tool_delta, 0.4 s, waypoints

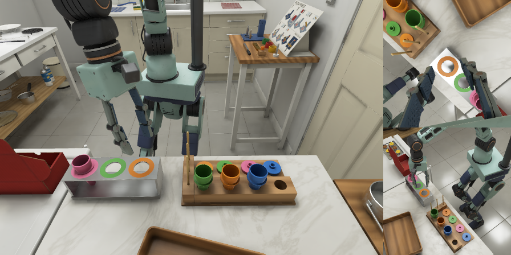R -135 322 363, 14 99 -9, -50 -1 -86, 57. Camera 533, -1 63 77, 100 2 0

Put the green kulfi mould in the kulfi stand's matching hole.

R609448541500501500500
